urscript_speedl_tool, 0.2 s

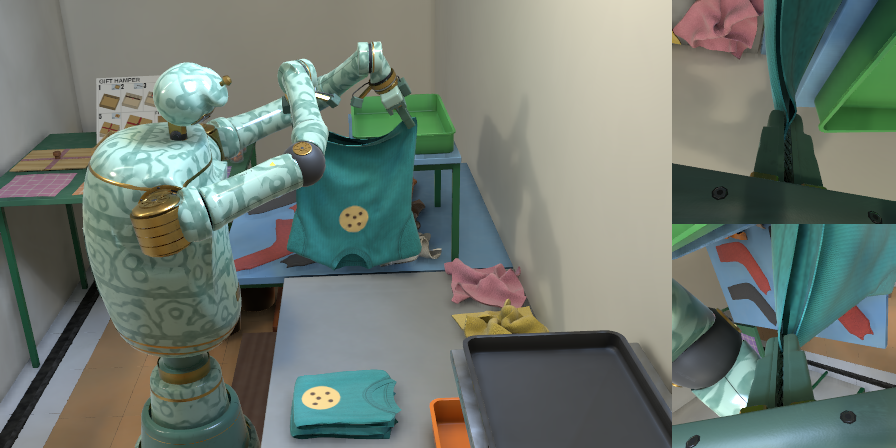R -109 566 1946, 0 74 67, 0 67 -74, 2. L 158 571 1942, 47 85 26, -6 -26 96, 3. Base. Camera 1027, -2 40 92, 100 5 0

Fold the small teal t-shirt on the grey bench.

speedl(in_tool([-0.001, 0.060, 0.034, 0.00, 0.00, 0.00]), a=5) # right
rq_move(245) # right
speedl(in_tool([0.025, -0.035, 0.050, -0.25, 0.10, 0.08]), a=5) # left
rq_move(241) # left
set_base([0.000, 0.000, 0.00])
